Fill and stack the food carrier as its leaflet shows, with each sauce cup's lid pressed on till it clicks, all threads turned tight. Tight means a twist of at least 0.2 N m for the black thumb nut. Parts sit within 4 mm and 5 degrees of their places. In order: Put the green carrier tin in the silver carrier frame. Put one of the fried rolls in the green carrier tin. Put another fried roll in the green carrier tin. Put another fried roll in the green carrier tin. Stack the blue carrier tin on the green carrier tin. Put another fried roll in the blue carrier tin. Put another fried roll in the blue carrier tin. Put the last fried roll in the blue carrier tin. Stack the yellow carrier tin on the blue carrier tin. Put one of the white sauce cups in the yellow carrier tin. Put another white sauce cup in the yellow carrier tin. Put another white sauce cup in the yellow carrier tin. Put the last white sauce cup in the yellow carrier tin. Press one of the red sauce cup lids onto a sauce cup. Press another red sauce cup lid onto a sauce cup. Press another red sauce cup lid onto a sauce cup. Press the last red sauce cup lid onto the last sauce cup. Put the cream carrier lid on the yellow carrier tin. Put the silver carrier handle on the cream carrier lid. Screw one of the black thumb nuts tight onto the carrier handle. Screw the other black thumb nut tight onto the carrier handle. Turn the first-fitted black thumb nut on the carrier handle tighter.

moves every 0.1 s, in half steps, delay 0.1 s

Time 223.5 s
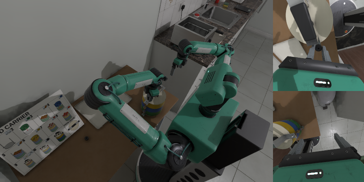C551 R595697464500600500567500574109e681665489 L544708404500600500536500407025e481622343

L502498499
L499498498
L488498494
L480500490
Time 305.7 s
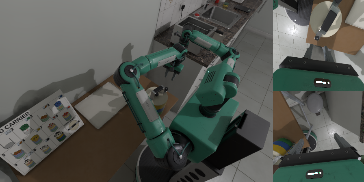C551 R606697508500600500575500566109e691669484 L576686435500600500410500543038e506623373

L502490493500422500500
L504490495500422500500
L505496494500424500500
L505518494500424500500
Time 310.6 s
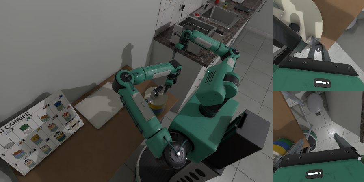C551 R606698508500600500575500566109e691669484 L578715434500600500537500593023e501646382

hold
hold
L500498497500532500500
L500498497500562500500e500510503
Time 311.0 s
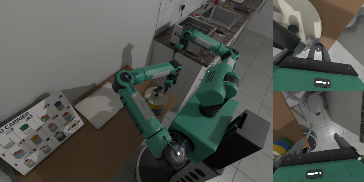C551 R606698508500600500575500566109e691669484 L578715434500600500541500591023e501646382

L500498497500572500500
L500498497500574500500
L500498497500576500500
L500498497500574500500
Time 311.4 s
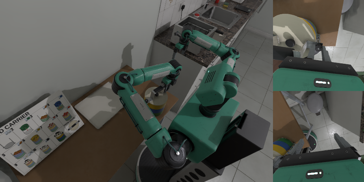C551 R606698508500600500575500566109e691669484 L578715434500600500586500551023e500650382

L500498497500574500500
L500498497500570500500
L500498497500544500500
L500498497500518500500
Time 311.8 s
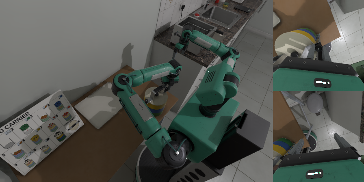C551 R606698508500600500575500566109e691669484 L578715434500600500599500510025e500653383

hold
L501498494
L501498494500502500513
hold
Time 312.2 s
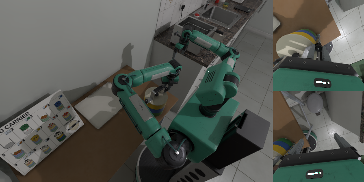C551 R606698508500600500575500566109e691669484 L578715434500600500600500508026e500653383

hold
hold
L499494498
L500468497
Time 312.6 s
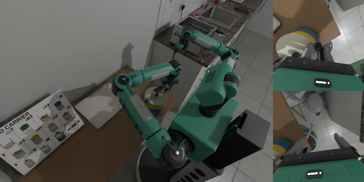C551 R606698508500600500575500566109e691669484 L578715434500600500600500508038e500653383

L500436497
L499406496502494499500
L497392492502484499500e505440484
L487406487500462500500
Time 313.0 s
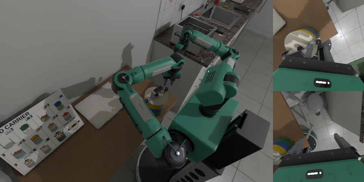C551 R606698508500600500575500566109e691669484 L577696433501600501599499513038e500643380

L480430480500440500500
L476462478500428500500
L473486478500424500500
L474496479500424500500
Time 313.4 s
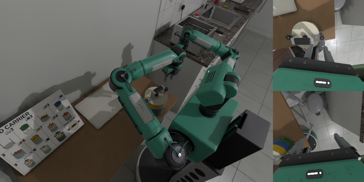C551 R606698508500600500575500566109e691669484 L573687430500600501584499554038e498636375

L476498478500424500500e485472471
L476496478500424500500e487470470
L475496477500424500500e487472470
L475498477500424500500e489472468
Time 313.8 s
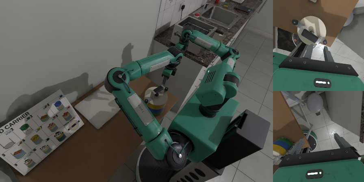C551 R606698508500600500575500566109e691669484 L567687425500600501533499594038e494628366

L475498477500426500500e491472469
L474496479500424500500e491472469
L474496479500424500500e493472468
L476496478502424499500e495472466
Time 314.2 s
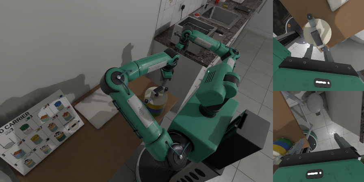C551 R606698508500600500575500566109e691669484 L561686421499600500476500597038e492621359

L476498478500424500500e495470466
L475496477500426500500e497470467
L476496478500426500500e499470466
L476498478500424500500e501470464
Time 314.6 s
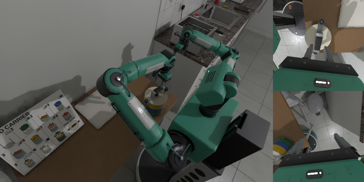C551 R606698508500600500575500566109e691669484 L556686417500600500432499573038e492616353

L476498478502424499500e503470465
L475496477502424499500e505470464
L473496478500424500500e509470466
L474496479500426500500e510470467
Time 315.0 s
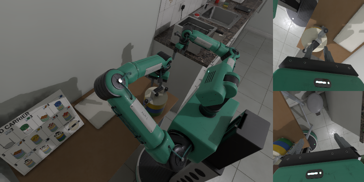C551 R606698508500600500575500566109e691669484 L550686412500600500401500515038e493607342

L476498478500426500500e513470467
L476498478500424500500e515470466
L476500478500424500500e516470468
L475514477500424500500e518474474
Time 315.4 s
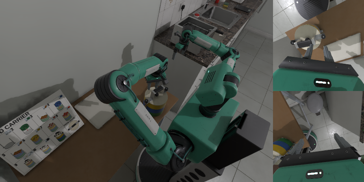C551 R606697508500600500575500566109e691669484 L544686408500600500409500459038e496600334

L476534478500428500500e517480487
L482570486500448500500e511496514
L488596491500468500500
L495590494500486500500
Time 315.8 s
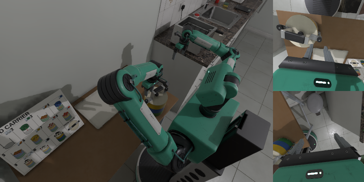C551 R606697508500600500575500566109e691669484 L540700405500600500433500426038e498598336

L499564496
L502532496
hold
hold
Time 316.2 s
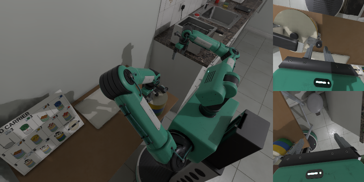C551 R606698508500600500575500566109e691669484 L540709405500600500434500425038e499600341

hold
L499512496
L498524494
L498526494
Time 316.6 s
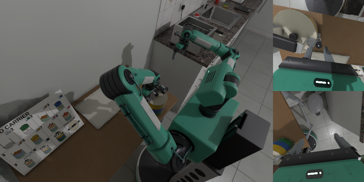C551 R606698508500600500575500566109e691669484 L540712404500600500434500425038e499601342

L499518496
L500510497
hold
hold
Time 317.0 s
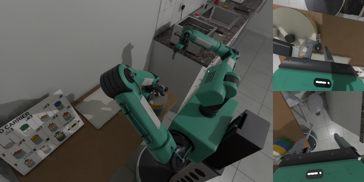C551 R606698508500600500575500566109e691669484 L540715404500600500434500425038e499602343

hold
L500498497500546500462
L500498497500592500500
L498500497500606500500e456546501
L500500497500610500500
